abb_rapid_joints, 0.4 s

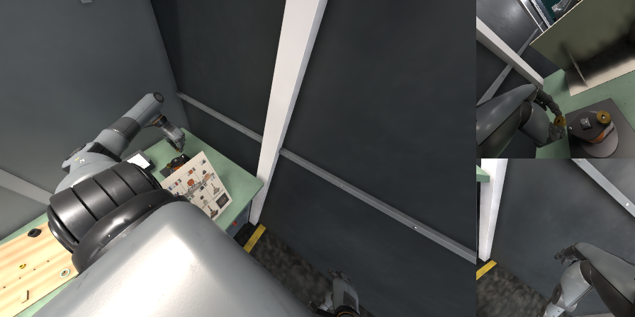R joints -47 17 -28 123 -22 -39 30, 295 -197 834, 1 1 -100, 100 0 1, 96, tips 17 -13 122, 29 106 123, 6 107 125, -18 107 121. L joints -11 63 19 68 100 -94 -103, 327 621 951, 1 0 -100, -31 95 0, 8, tips 17 -29 123, 25 -62 125, 6 -45 63, -14 -43 56. Torso joints 795. Base. Head 40 52. Camera 111 49 1543, 47 40 -78, 64 -77 0
T_ROB_R: MoveAbsJ [-46.8,16.6,-27.6,122.9,-21.8,-39.5,29.6], vmax, fine, tool0;
T_ROB_R: g_MoveTo 96.0;
T_ROB_R: Set_thumb [16.8,-12.7,121.9];
T_ROB_R: Set_index [29.1,106.0,123.5];
T_ROB_R: Set_middle [5.6,107.0,124.6];
T_ROB_R: Set_ring [-18.0,106.8,121.1];
T_ROB_L: MoveAbsJ [-11.0,63.5,18.6,68.4,99.9,-94.4,-102.6], vmax, fine, tool0;
T_ROB_L: g_MoveTo 8.1;
T_ROB_L: Set_thumb [16.9,-28.8,123.5];
T_ROB_L: Set_index [24.8,-61.8,124.9];
T_ROB_L: Set_middle [5.6,-45.0,63.5];
T_ROB_L: Set_ring [-13.6,-43.0,56.3];
Set_torso [794.8];
Set_base [0.0,0.0,0.0];
Set_head [40.0,51.6];

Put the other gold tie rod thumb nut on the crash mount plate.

T_ROB_R: MoveAbsJ [-46.7,16.6,-27.6,122.8,-21.8,-39.5,29.6], vmax, fine, tool0;
T_ROB_R: Set_index [29.1,105.9,123.5];
T_ROB_L: MoveAbsJ [-10.9,63.5,18.5,68.3,99.8,-94.4,-102.6], vmax, fine, tool0;
T_ROB_L: g_MoveTo 0.0;
T_ROB_L: Set_thumb [20.6,-44.7,119.3];
T_ROB_L: Set_index [23.9,-47.8,119.8];
T_ROB_L: Set_middle [5.6,-45.0,63.4];
T_ROB_L: Set_ring [-13.5,-43.1,56.3];
Set_base [5.7,0.0,0.0];
